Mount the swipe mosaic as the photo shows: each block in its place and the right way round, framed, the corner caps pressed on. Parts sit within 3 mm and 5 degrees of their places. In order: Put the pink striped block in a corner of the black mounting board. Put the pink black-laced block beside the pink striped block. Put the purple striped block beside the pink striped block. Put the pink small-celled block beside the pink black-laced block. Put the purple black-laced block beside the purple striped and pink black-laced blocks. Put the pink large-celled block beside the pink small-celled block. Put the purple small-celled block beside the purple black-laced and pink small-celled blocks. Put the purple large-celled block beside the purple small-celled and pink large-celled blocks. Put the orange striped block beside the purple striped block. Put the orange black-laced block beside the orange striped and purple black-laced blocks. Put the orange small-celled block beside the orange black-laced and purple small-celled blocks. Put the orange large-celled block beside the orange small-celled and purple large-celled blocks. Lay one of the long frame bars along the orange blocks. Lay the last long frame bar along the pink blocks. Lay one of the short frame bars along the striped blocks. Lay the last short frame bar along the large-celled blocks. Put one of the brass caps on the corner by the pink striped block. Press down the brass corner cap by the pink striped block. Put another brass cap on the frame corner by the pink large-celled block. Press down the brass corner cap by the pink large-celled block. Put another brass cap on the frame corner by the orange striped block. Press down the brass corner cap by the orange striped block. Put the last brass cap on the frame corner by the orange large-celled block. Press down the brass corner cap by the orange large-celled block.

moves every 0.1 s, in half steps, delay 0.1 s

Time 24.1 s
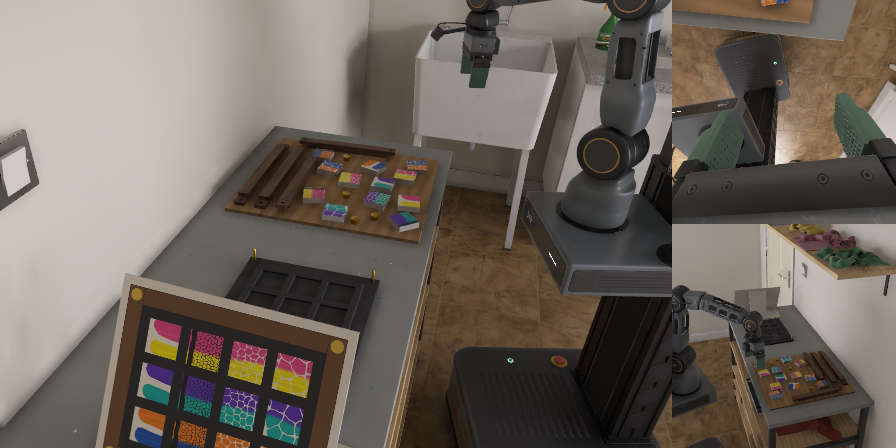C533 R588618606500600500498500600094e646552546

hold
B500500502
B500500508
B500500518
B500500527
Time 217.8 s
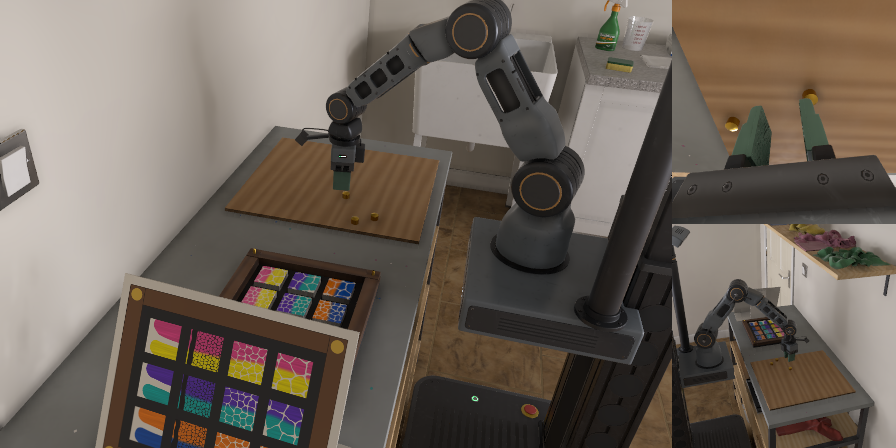C533 R510669561499600500507500600032e567567525

R510512519
hold
R500500500
hold
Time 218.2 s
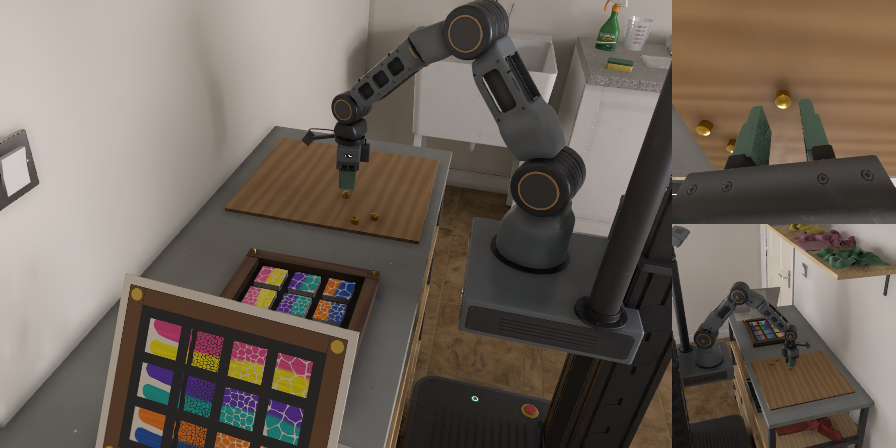C533 R513671566499600500507500600032e567568528

hold
hold
hold
R498500500
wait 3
R500516500
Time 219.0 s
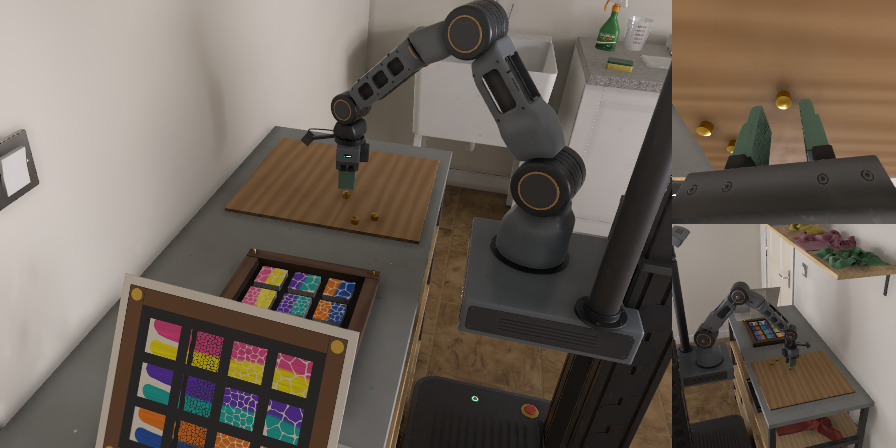C533 R513671566499600500507500600032e567568528

R500534500
R500538500
R500532500500500500468
R500520500
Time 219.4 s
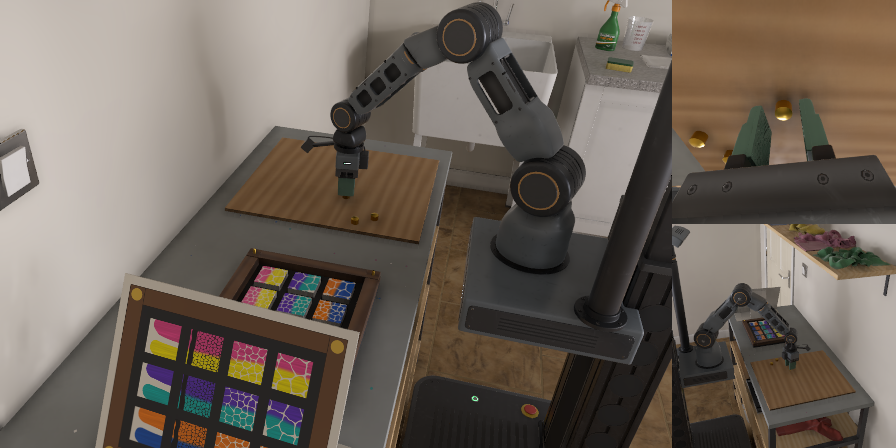C533 R513677566499600500507500600032e564571530

R500512500
hold
hold
hold
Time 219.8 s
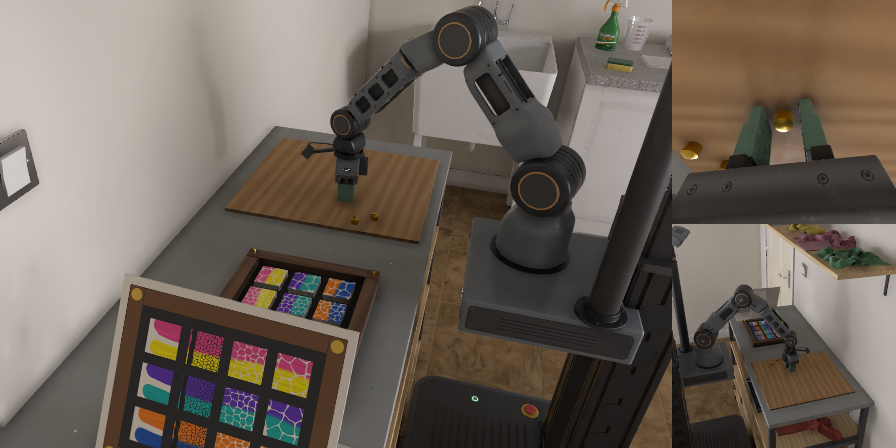C533 R513680566499600500507500600026e563572531

hold
R500500500
hold
hold
R500478500
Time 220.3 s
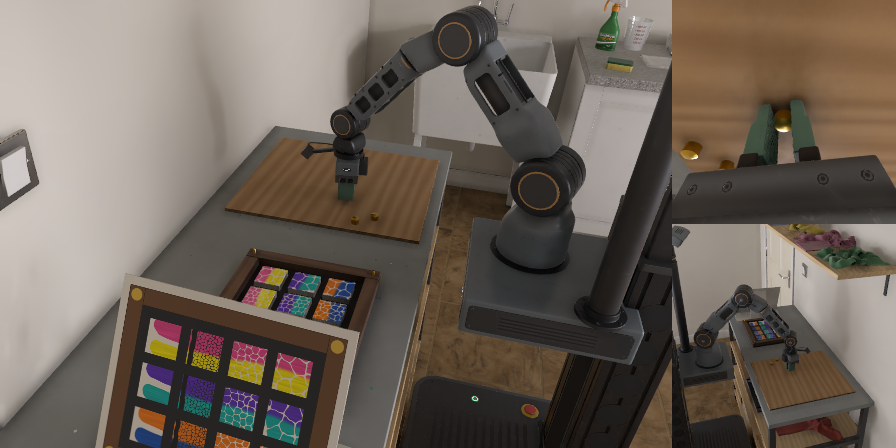C533 R513680566499600500507500600017e563572531

R499458496
R488450482
R474454464
R461464443500500498500
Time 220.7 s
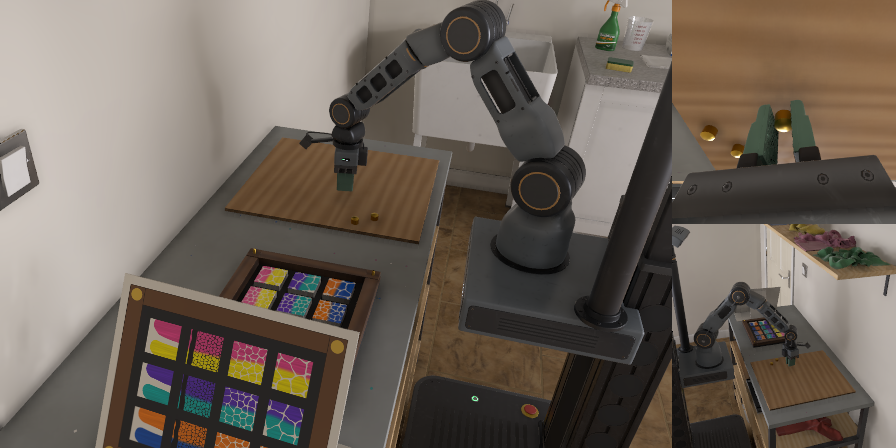C533 R511672563499600500507500600017e566569528

R451470427
R444476420
R442484418
R442490418
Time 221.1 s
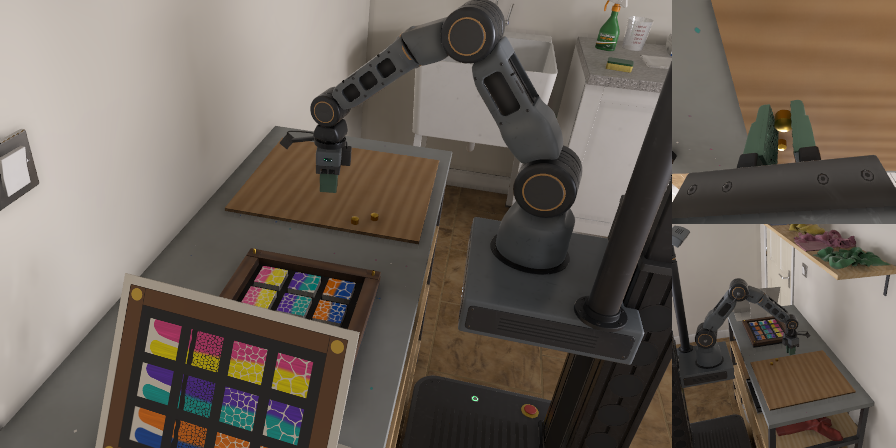C533 R500666548500600501507499600017e564567520

R440492416
R440494416
R442498418
R442500418
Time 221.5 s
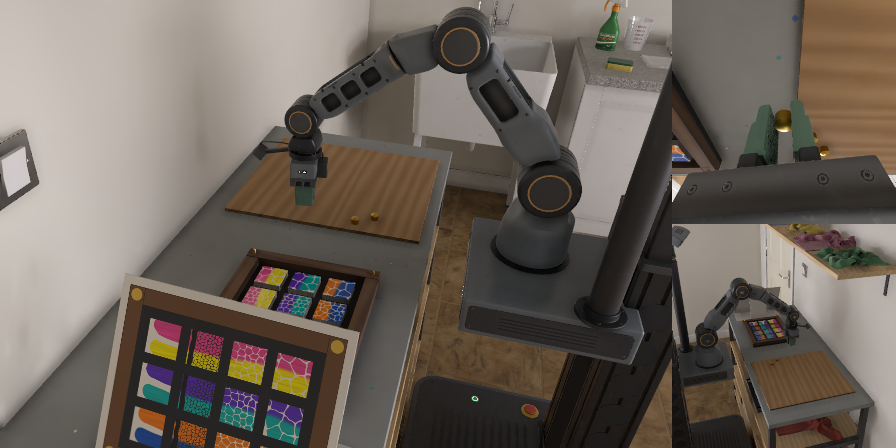C533 R487664529500600501507499600017e558569513

R442502416
R442506416
R444510420
R447512427
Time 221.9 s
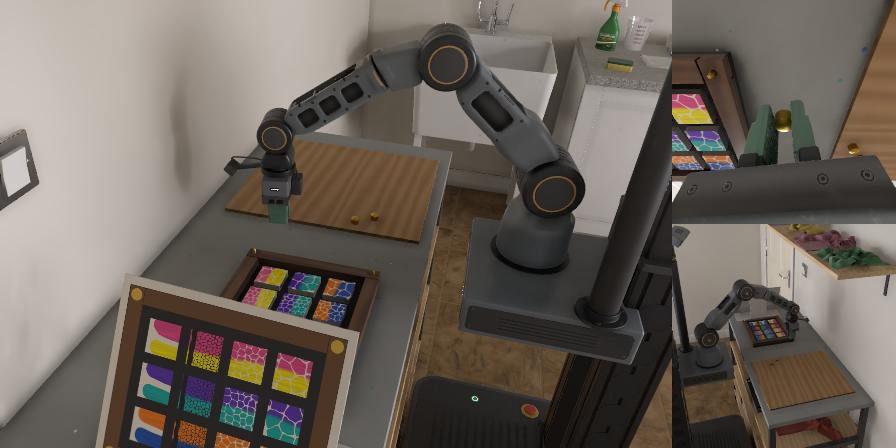C533 R475665511500600500507500600017e551575505

R454514434
R466516449
R474514464
R486508484
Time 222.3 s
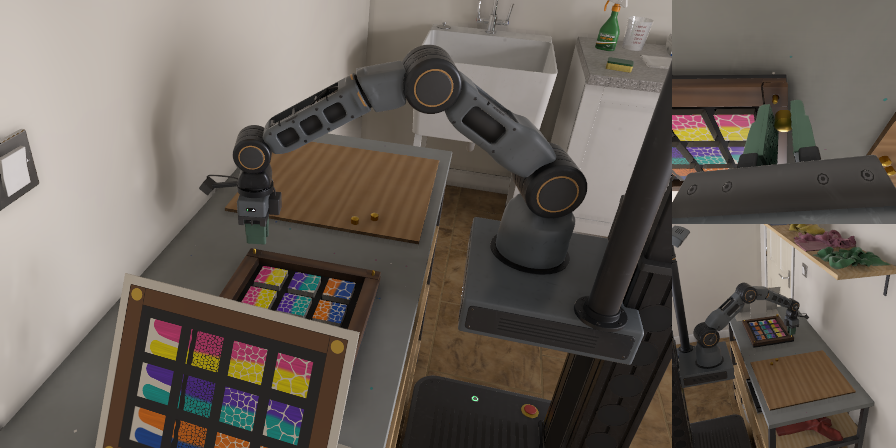C533 R466668498500600500507500600017e544583499

hold
hold
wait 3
R502500500
hold
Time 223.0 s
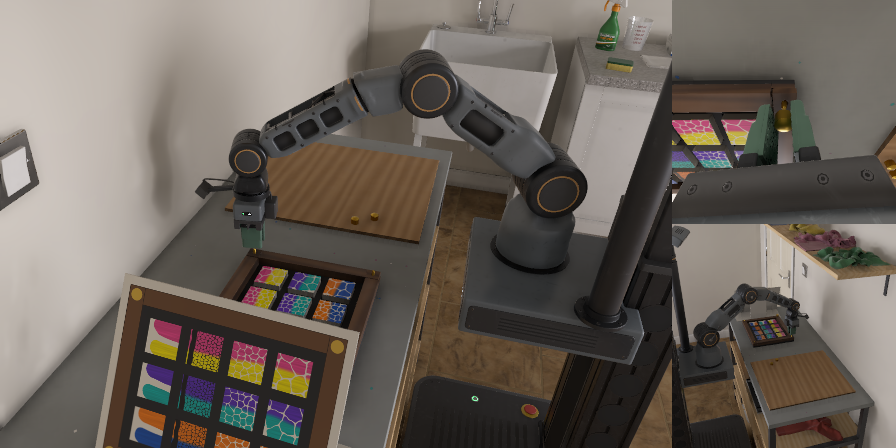C533 R465669496500600500507500600017e542584498

hold
hold
R500508502
R500518502
R500518500
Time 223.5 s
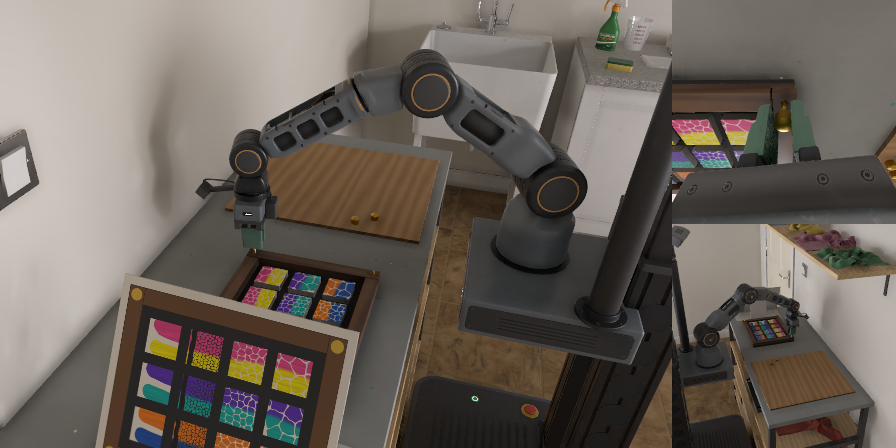C533 R465669496500600500507500600017e542585498

R500510500
R500508500
R500506500
R500504500
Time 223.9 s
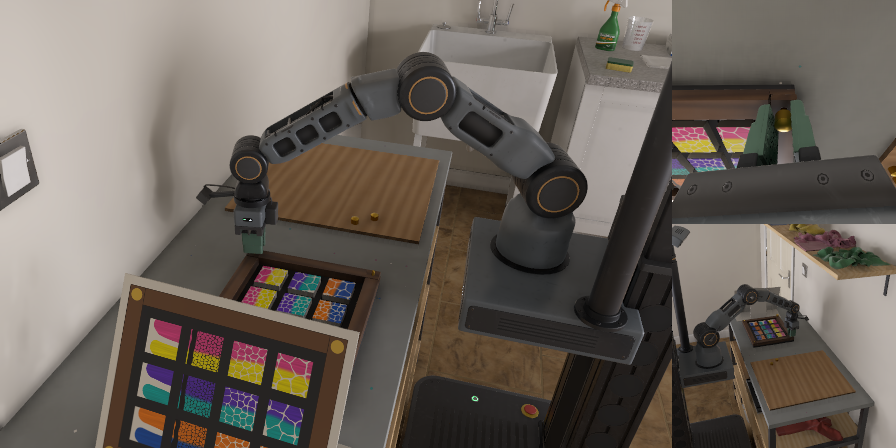C533 R465672496500600500507500600017e541586498

hold
hold
hold
R500504500
R500508500500500500510
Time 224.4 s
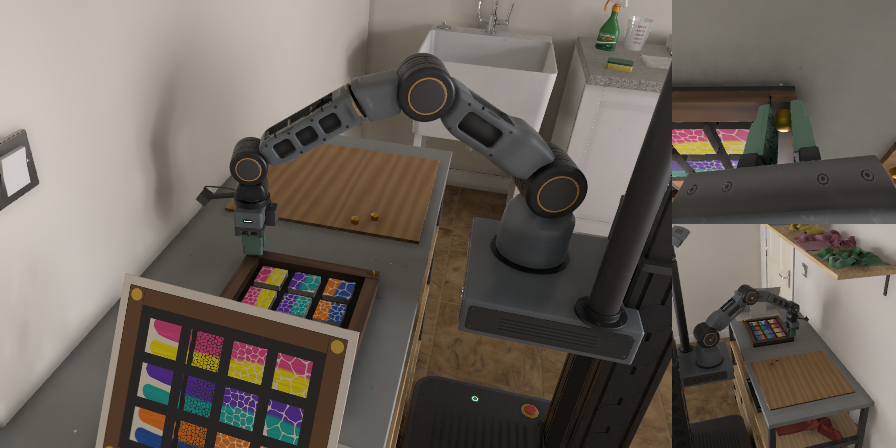C533 R465673496500600500507500600017e541586498

R500506500500500500509
hold
hold
hold
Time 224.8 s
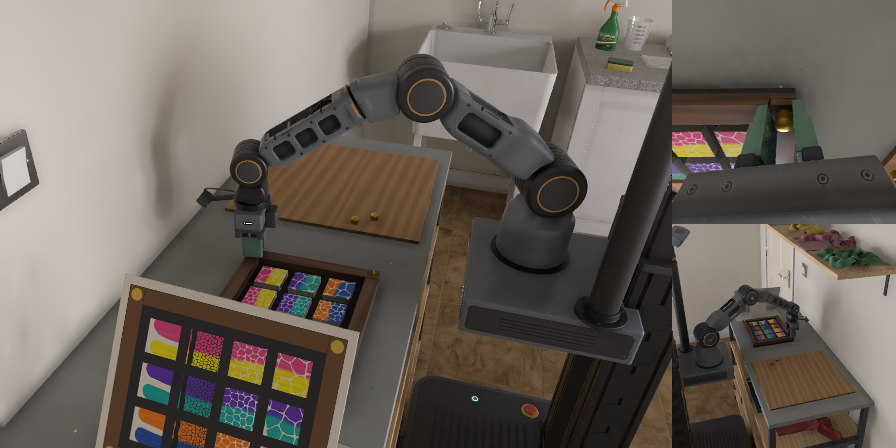C533 R465674496500600500507500600025e541586498

hold
R500496500
R500484500
R500474500
R502478500
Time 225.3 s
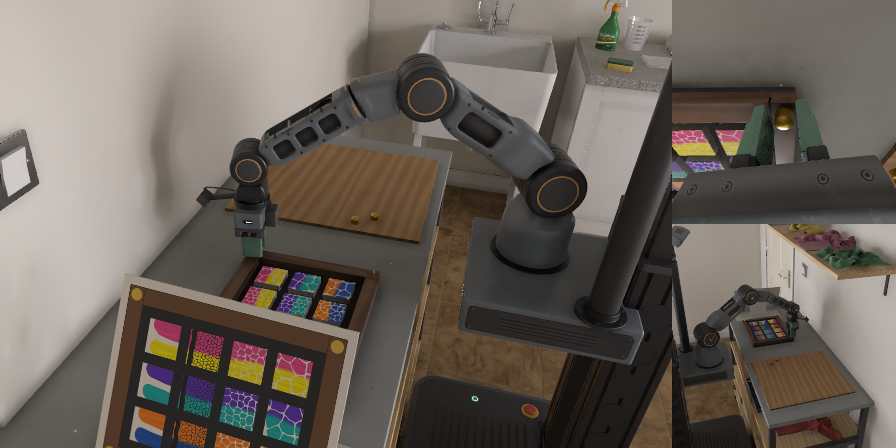C533 R465672496500600500507500600026e541586498

R500486500
R500494500
hold
R500500500500500500474
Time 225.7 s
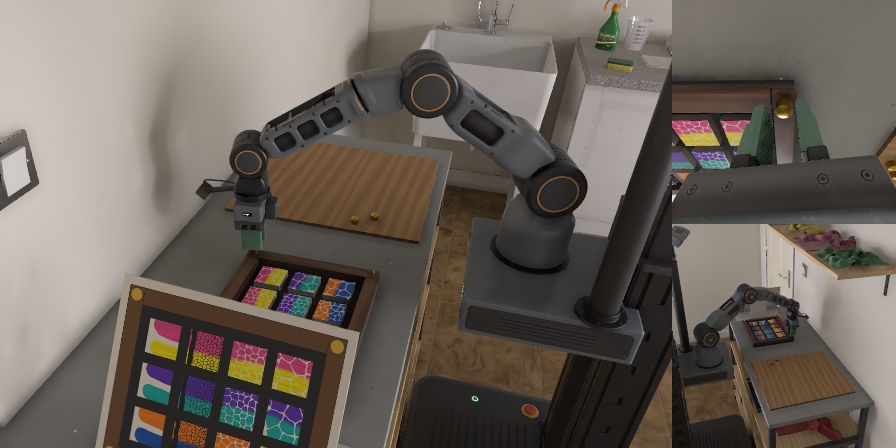C533 R465669496500600500507500600026e542584498

hold
hold
hold
hold
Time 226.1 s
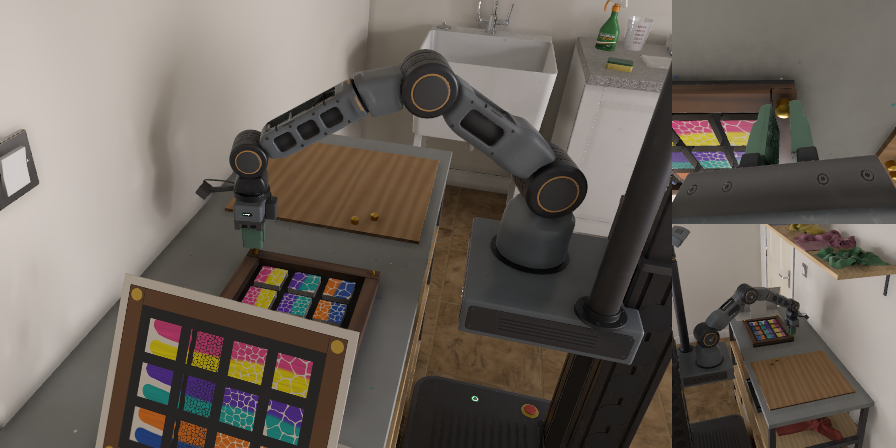C533 R465669496500600500507500600010e542584498

hold
hold
R500506500
R500512500
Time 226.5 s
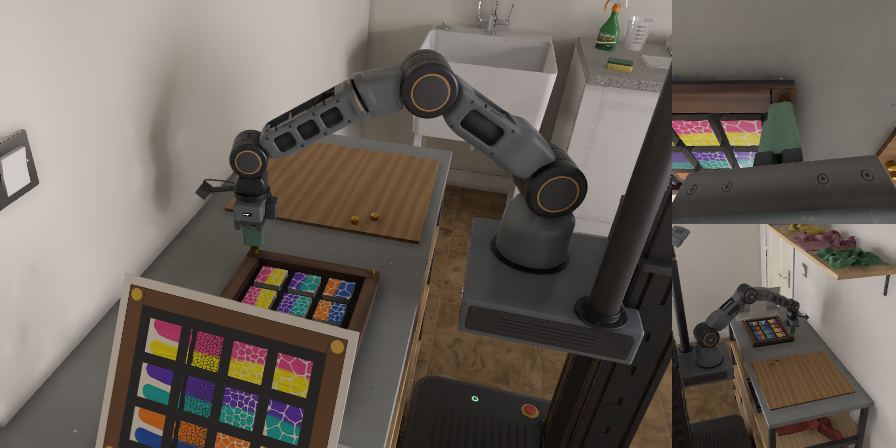C533 R465669496499600500507500600000e542584498

R502514500
R500512500
R500518500
R500528500
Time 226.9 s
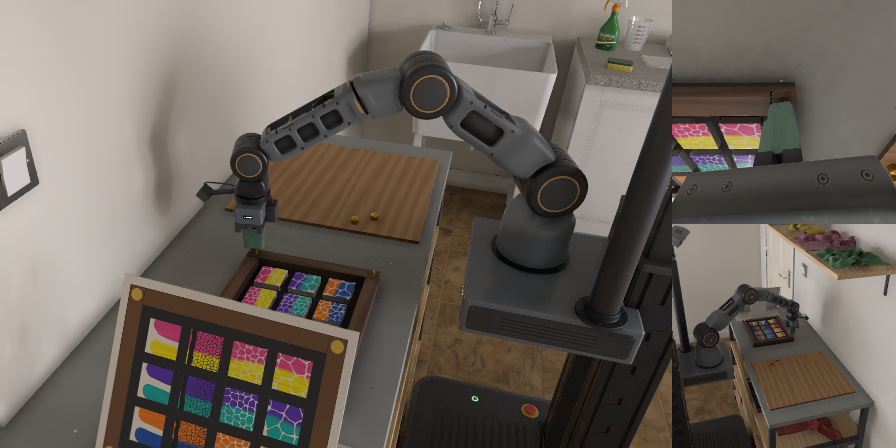C533 R465671496499600500507500600000e542585498

R502538500
R502544502
hold
hold
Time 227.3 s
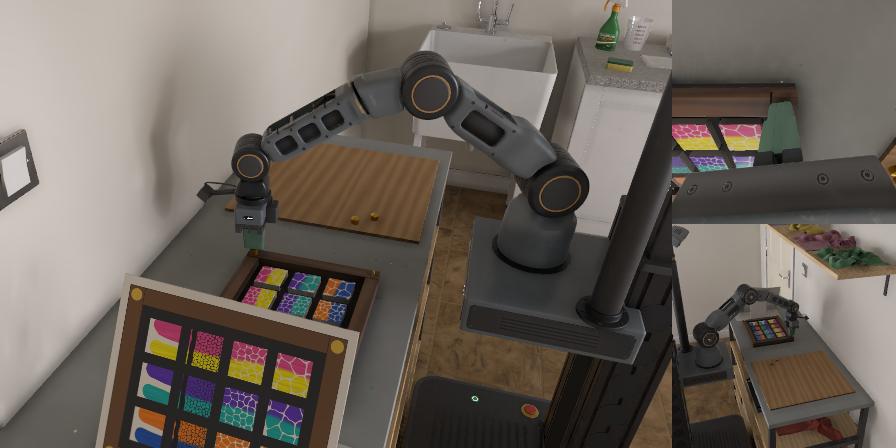C533 R465671496498600500507500600000e542585498

R502524502
R502504500
R502490500
R505480505500500500532
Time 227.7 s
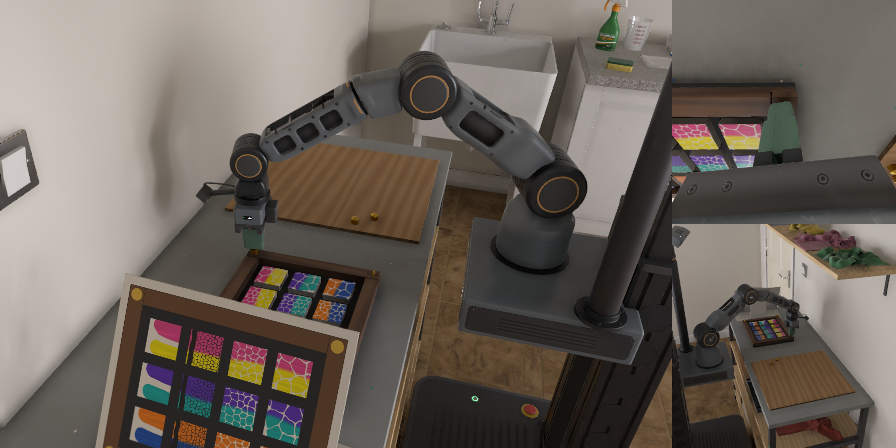C533 R465671496500600500507500600000e542585498

R522474519
R544476534500500502500
R564480549501500504500
R579486561501500504500
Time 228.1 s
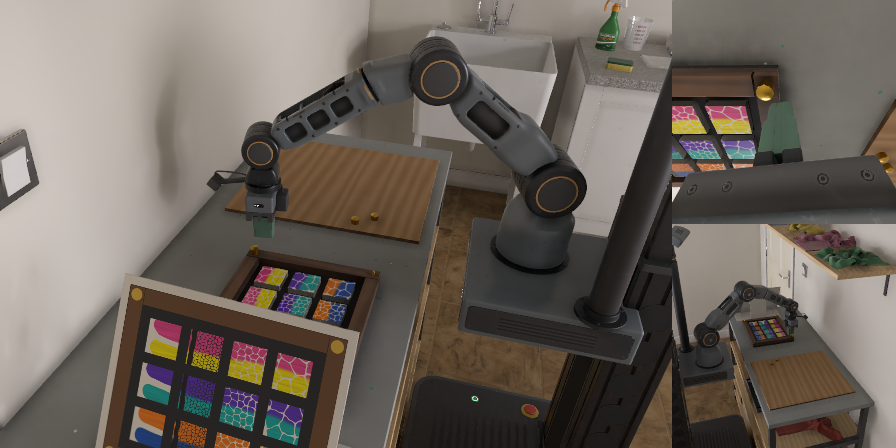C533 R472666502498600500507500600001e546579500

R583494563499500504500
R583498563499500504500
R584500565501500504500
R584504565501500506500
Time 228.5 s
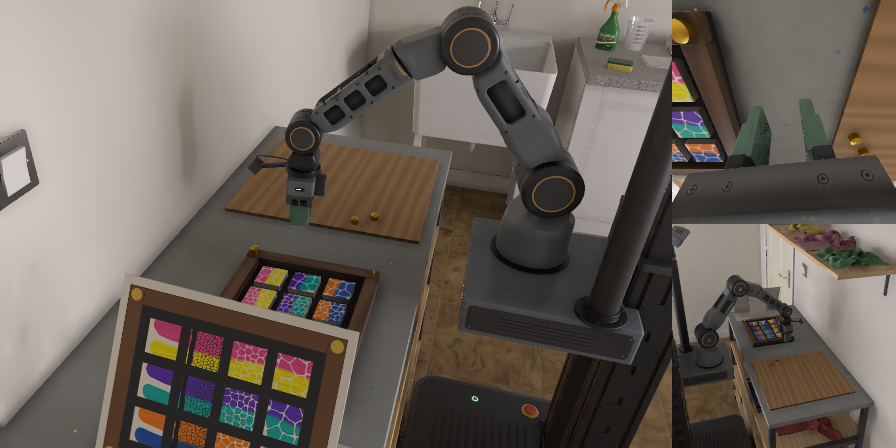C533 R489665515494600500507500600032e559567506

R583508563
R581510561501500504500
R577516558501502504500
R568520553
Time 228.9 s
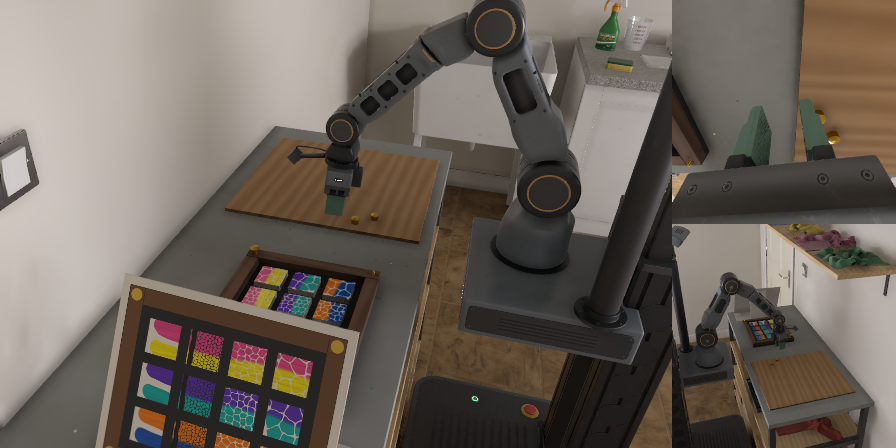C533 R507667529490600501507500600032e571561510

R549520539500500502500
R533518526
R519512512
R505506505
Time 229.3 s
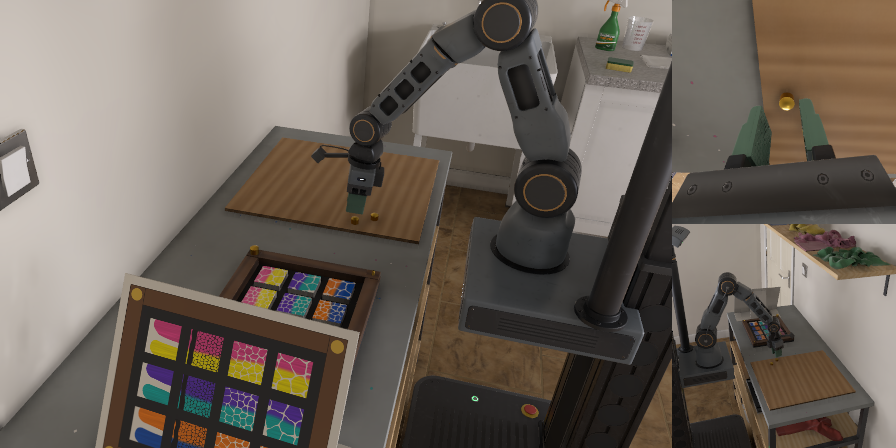C533 R517671537488599501507500600032e575559513

hold
R500500500
R500502500
R500518500
R500534500
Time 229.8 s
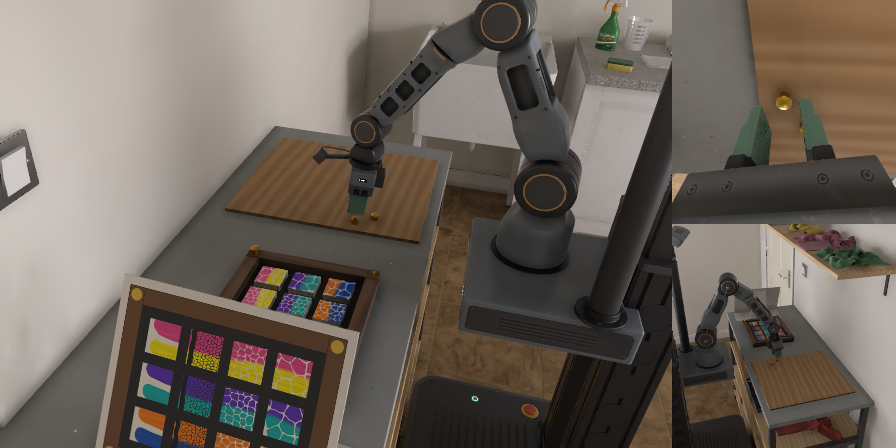C533 R517671537489599501507500600032e575559514

R500536500
R500530500502500500468
R500520500
R500512500500500500500
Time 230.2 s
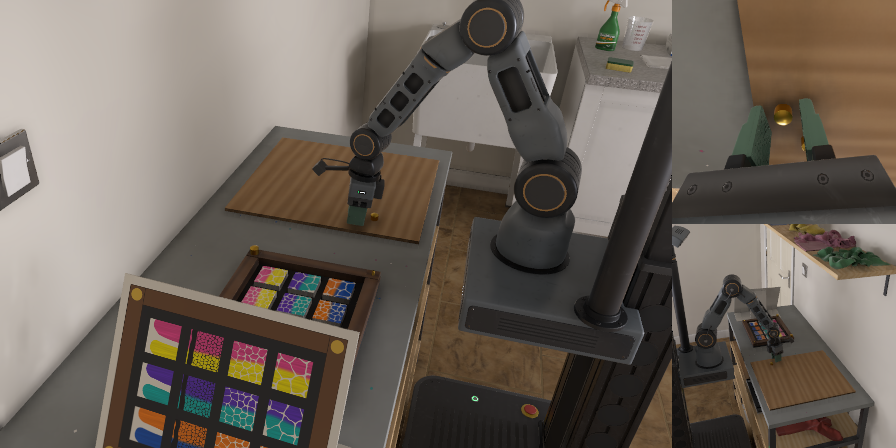C533 R517679537489599501507499600031e571562516

hold
R500502500
hold
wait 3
R500480500
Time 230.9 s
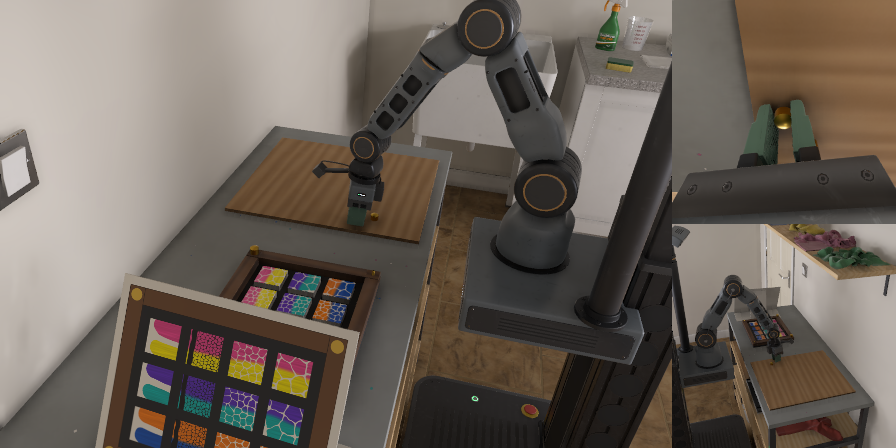C533 R517680537489599501507500600017e570562516

R499458496
R497450473500498500500
R495454447500494500500
R492460420500486500500
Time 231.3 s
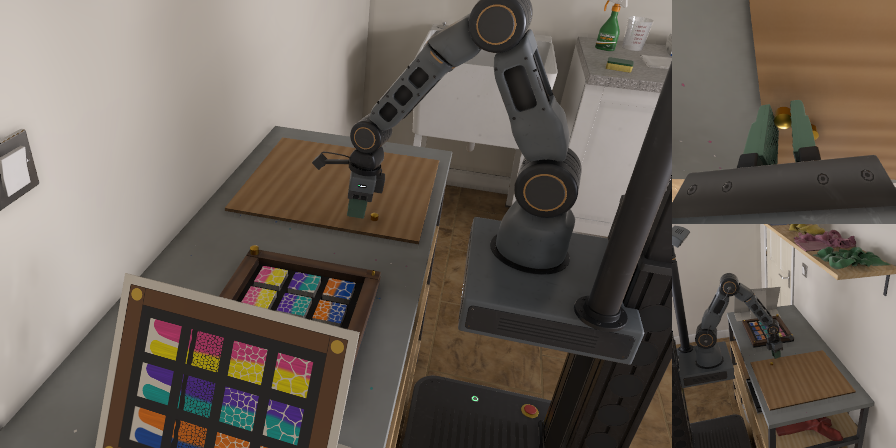C533 R517673535489599501507500600017e574559513

R491468402500478500500
R490476394498474500500
R488482388498472500500
R488486388498470500500
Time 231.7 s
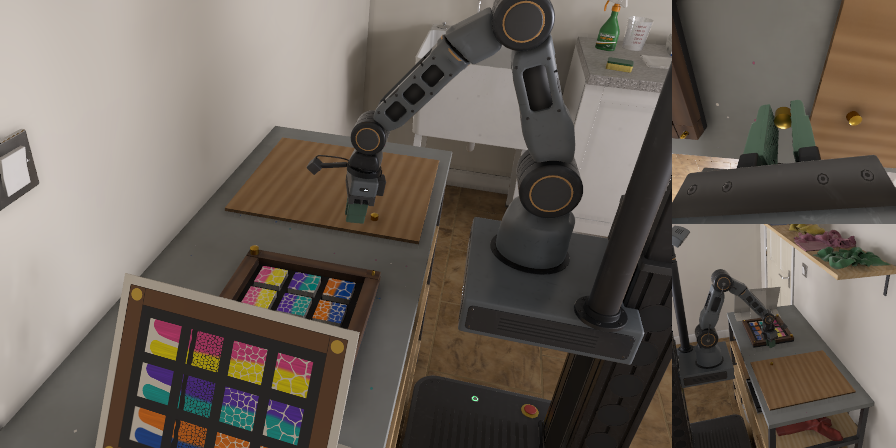C533 R515665515489599500492499600017e580556505

R488488388498470500500
R489490386498472500500
R488494388500472500500
R489496386500470500500
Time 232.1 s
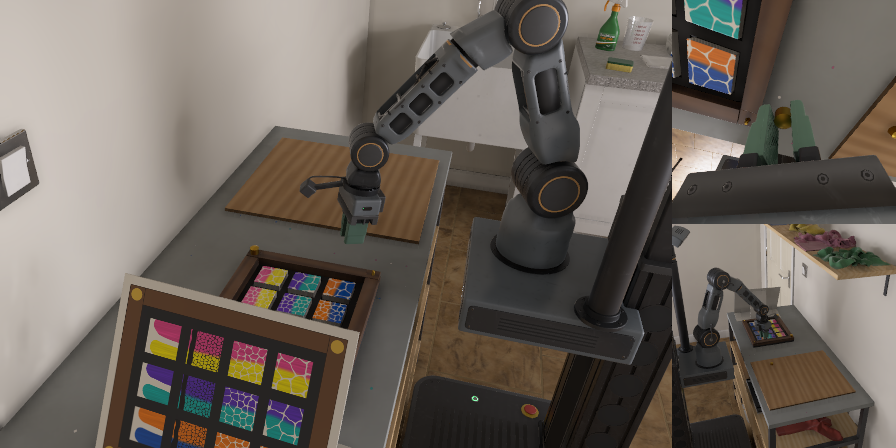C533 R513662491489599498471499596017e581556498

R489498386498470500500
R489500386498470500500
R489500386498472500500
R488502388498472500500
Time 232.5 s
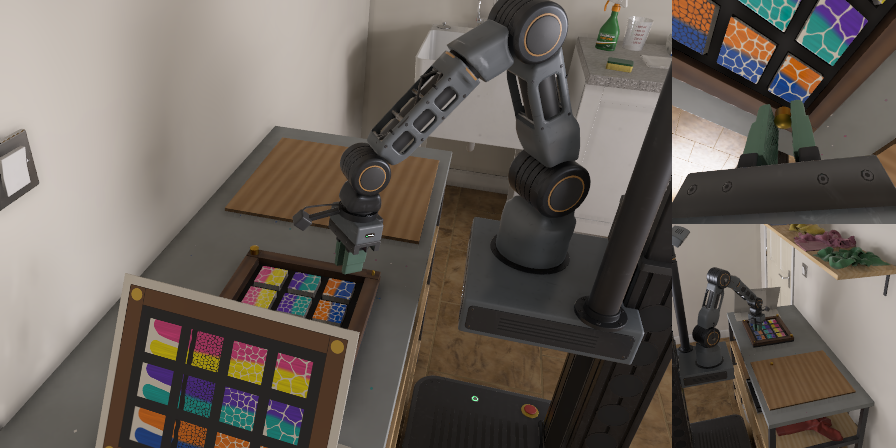C533 R511662466490599496451499587017e577558490

R487504385498470500500
R487506385498470500500
R489508386498470500500
R488510388500470500500
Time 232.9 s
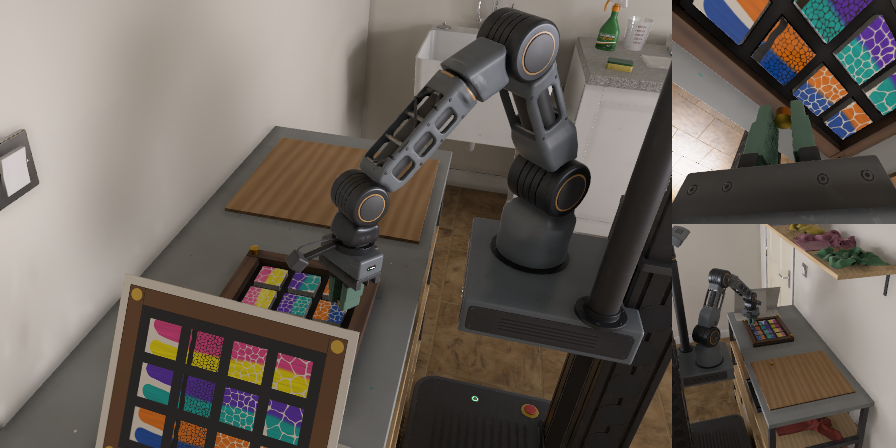C533 R509662441492599493433500575017e572563479

R488512390500472500500
R488516394498478500500
R490518404498482502500
R493520427
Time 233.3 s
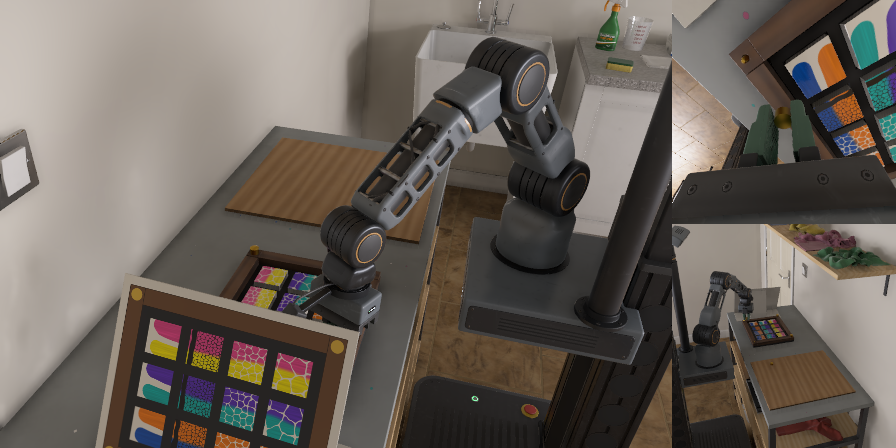C533 R507665417494599492420500560017e566571467

R495518447498496500500
R495512473
hold
hold
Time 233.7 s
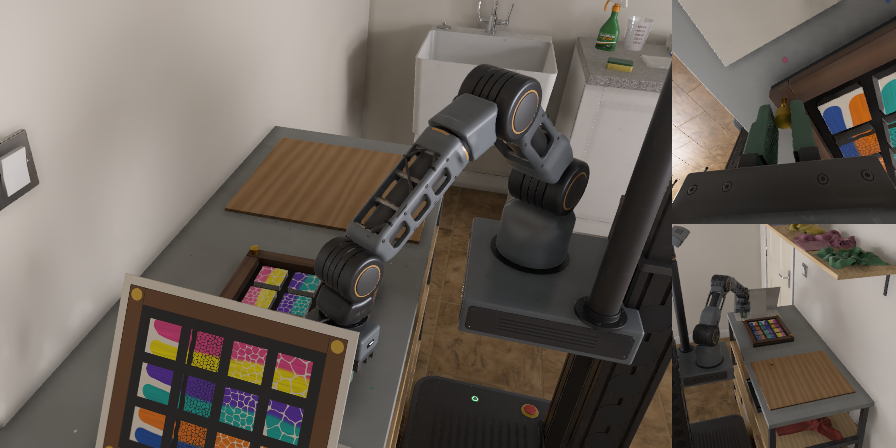C533 R506668405494599491417500556017e563578460

hold
R500508500
R500518500
R500518500
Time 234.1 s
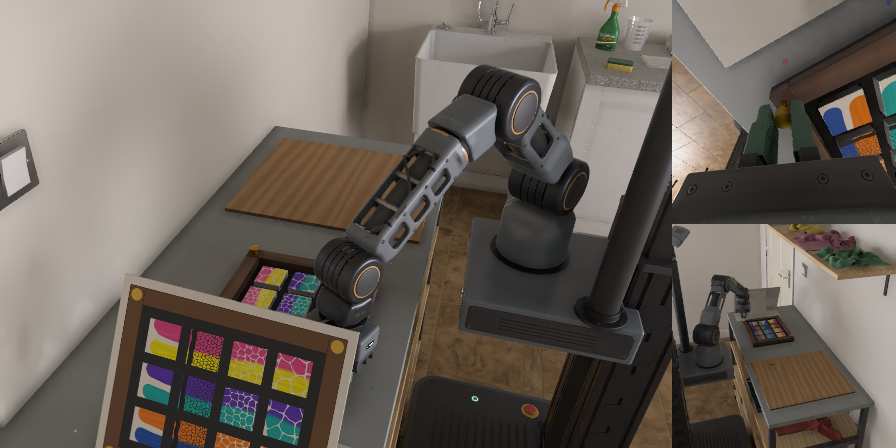C533 R506669405494599491417500556017e563578460

R500512502
R500508502
R500506500
hold
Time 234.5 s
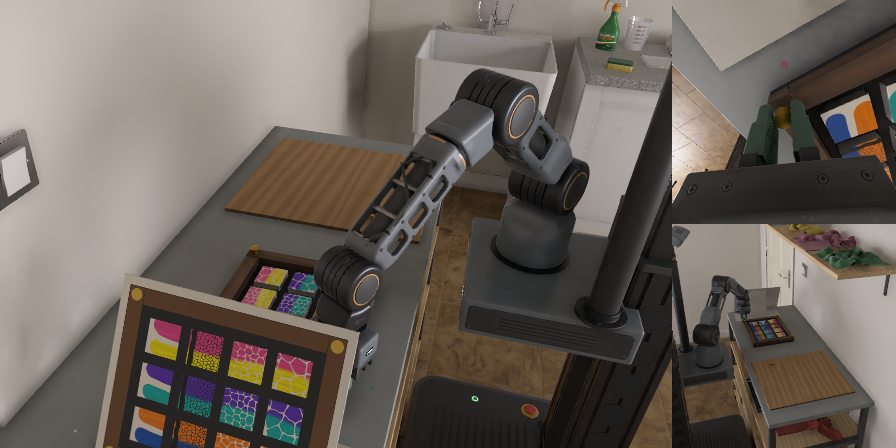C533 R506672405494599490417500556017e562579459

hold
hold
R500504500
R500506500500500500510
